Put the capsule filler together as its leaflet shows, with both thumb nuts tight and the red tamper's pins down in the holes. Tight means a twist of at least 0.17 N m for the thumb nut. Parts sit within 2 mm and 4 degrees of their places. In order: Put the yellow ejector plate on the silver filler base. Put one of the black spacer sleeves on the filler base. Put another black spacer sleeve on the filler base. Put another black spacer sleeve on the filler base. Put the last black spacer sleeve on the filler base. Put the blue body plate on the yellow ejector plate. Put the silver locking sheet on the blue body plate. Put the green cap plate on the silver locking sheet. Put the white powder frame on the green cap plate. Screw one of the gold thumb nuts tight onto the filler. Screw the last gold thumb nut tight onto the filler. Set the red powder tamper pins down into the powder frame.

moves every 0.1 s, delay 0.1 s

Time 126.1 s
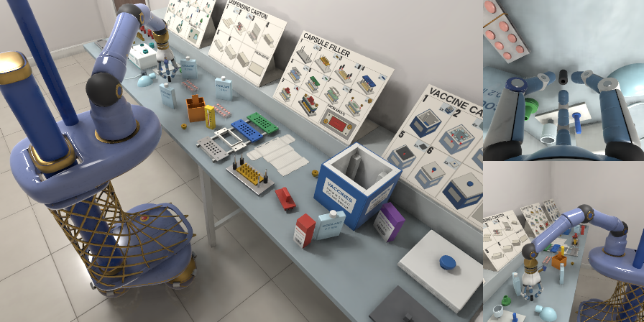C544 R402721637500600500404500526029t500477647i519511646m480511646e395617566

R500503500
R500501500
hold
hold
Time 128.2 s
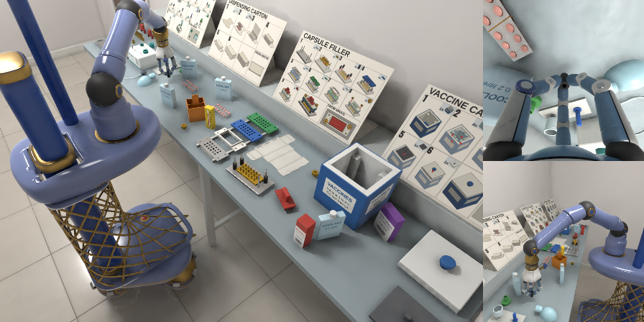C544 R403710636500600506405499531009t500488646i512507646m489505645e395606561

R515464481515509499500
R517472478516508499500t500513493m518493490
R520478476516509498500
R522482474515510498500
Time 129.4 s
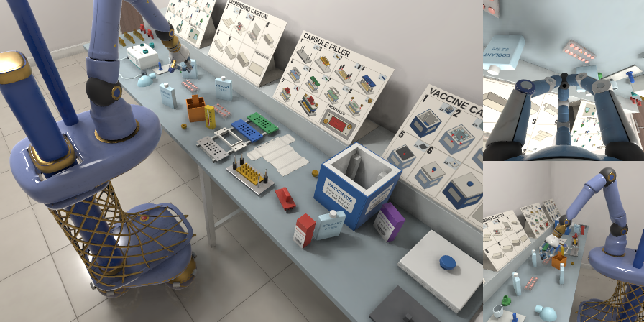C544 R439688595521588543437478575009t500488646i512507646m489506645e402570521

R533500458500519504500
R532500458501518503500
R531501459501518503500
R530501459501519503500
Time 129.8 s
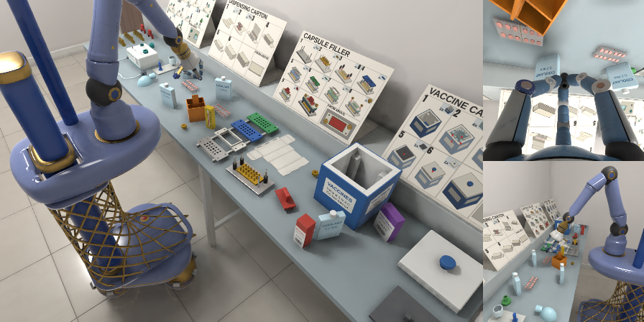C544 R454688577528588538462474589009t500488646i512507646m489506645e405568513

R529500459501519503500
R527500459501519503500
R527500459502519502500
R526500459502519502500
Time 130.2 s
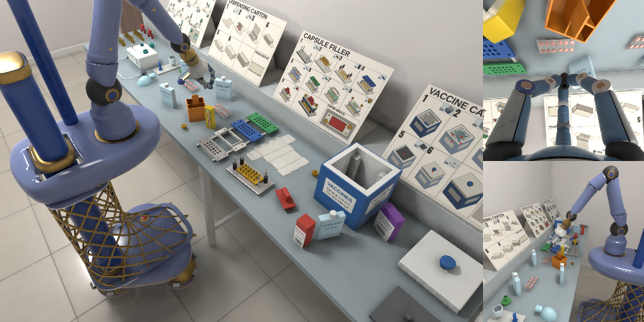C544 R466688559534589531490470595009t500488646i512507646m489506645e407567507

R526500458502518502500
R525501457502518502500
R524501456502519502500
R523500456502519501500
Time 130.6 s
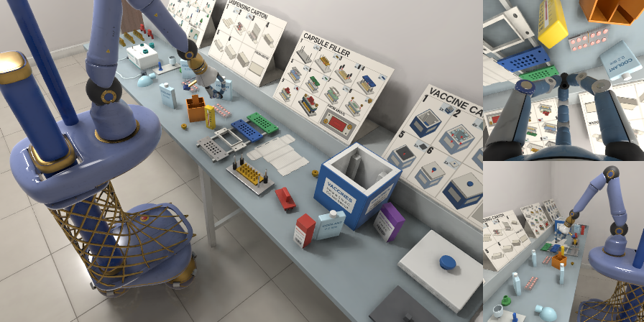C544 R477688540539589524518467593009t500488646i512507646m489506645e410566501

R523500456502519501500
R523500454502519501500
R522501453502519501500
R521501452502519501500
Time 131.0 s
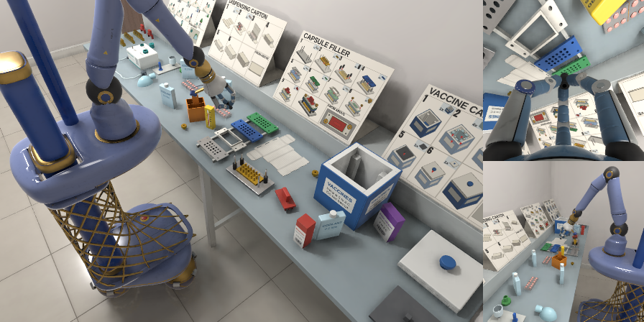C544 R487688520543589515545464582009t500488646i512507646m489506645e413566496

R522500450502518500500
R522499449502518500500
R520500449502518500500m518494490
R519501449501518501500e511505495
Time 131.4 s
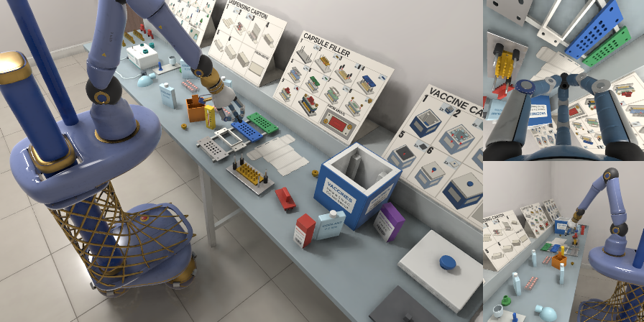C544 R497688498545589507565462566009t500488646i512507646m489506645e418568490

R519500449501517503500e514507500
R518501451501515506500e519509503
R517501455501514510500e524512505
R516501459502512514500e528516505
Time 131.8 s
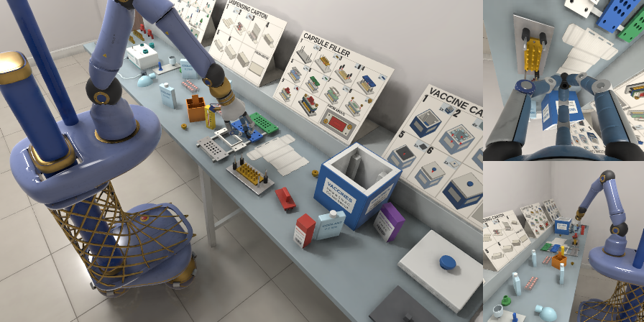C544 R505689477536593499582468547009t500488646i512507646m490506645e426572490

R514501462502510516500e532520502
R513502463502509516500e535523497
R514504462503509516500
R514506461503509516500
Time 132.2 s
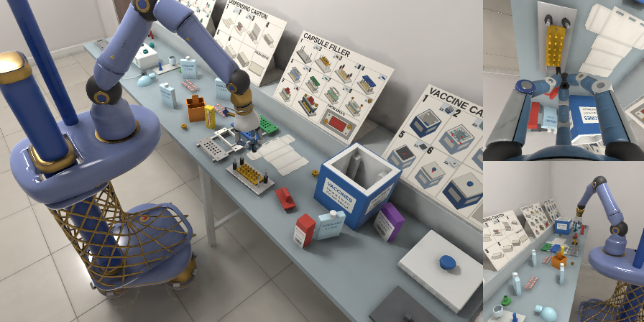C544 R511690460512599499594489533009t500489646i512507646m490506645e441582489

R513510462503508513500
R511513468502507509500
R507517479501505504500
R503518490500503501500
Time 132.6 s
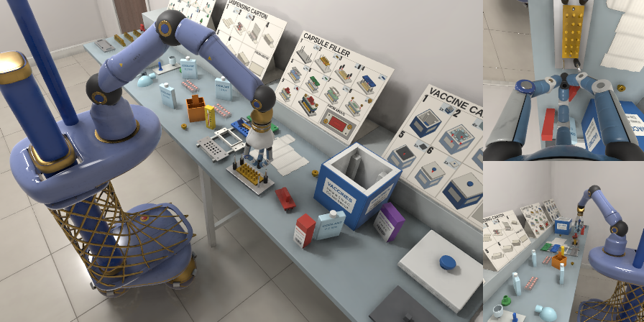C544 R515696447497600502597502523009t500489646i512507646m490506645e453595481

R501512497
hold
hold
R500500501
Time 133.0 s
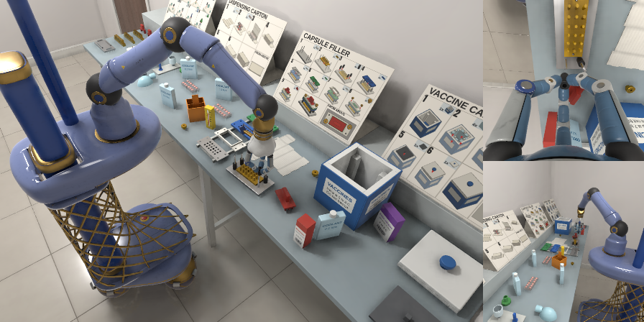C544 R515699446497600502598502522009t500489646i512507646m490506645e454597481

hold
hold
R498503503t501513493i481490488m517493490
R497506506
R498506505
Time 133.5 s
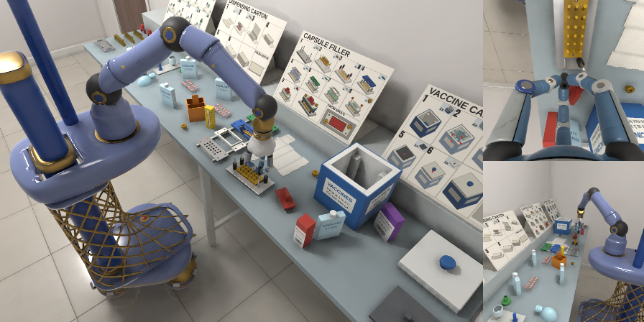C544 R515700447497600502598502522009t500489646i512507646m490506645e454597481

R499505501
R500504500
R500503500
R500503500
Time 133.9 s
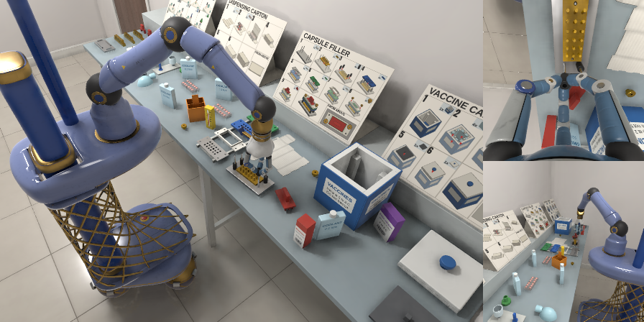C544 R515702448497600502598502522009t500489646i512507646m490506646e455597482

R500503500
R500503500
R500502500
hold
